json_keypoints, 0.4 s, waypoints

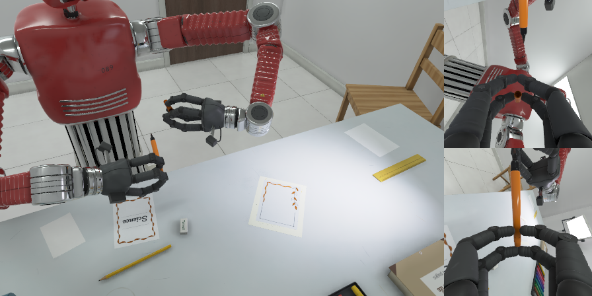R 577 97 129, -8 93 -35, 35 36 86, 6, tips 18 -12 130, 18 10 131, -18 6 129, -18 -6 129. L 418 168 186, -52 -86 -1, 25 -16 96, 0, tips 18 5 146, 18 -8 146, -18 -12 146, -18 13 146. Camera 1094 -13 675, -67 34 -66, 42 90 3
{"right": {"points": [587.1, -14.7, 171.4, 572.5, 92.3, 117.5, 581.8, 101.8, 140.2], "thumb": [18.4, -11.8, 130.5], "index": [18.4, 10.5, 130.5], "middle": [-18.4, 5.8, 129.3], "ring": [-18.4, -6.0, 129.3]}, "left": {"points": [480.2, 270.7, 186.7, 420.8, 166.2, 195.1, 415.8, 169.4, 176.0], "thumb": [18.4, 5.0, 146.0], "index": [18.4, -8.1, 146.2], "middle": [-18.4, -12.4, 146.2], "ring": [-18.4, 12.7, 146.3]}}

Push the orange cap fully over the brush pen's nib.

{"right": {"points": [589.0, -10.5, 162.8, 571.4, 102.1, 123.7, 577.9, 107.6, 141.8], "thumb": [18.4, -7.0, 128.1], "index": [18.4, 2.7, 126.1], "middle": [-18.4, -0.3, 126.1], "ring": [-18.4, 0.9, 125.3]}, "left": {"points": [487.4, 200.5, 169.0, 421.1, 103.1, 193.8, 414.9, 104.5, 174.9], "thumb": [18.4, 1.9, 144.8], "index": [18.4, -4.6, 144.8], "middle": [-18.4, -7.7, 144.4], "ring": [-18.4, 7.8, 144.6]}}
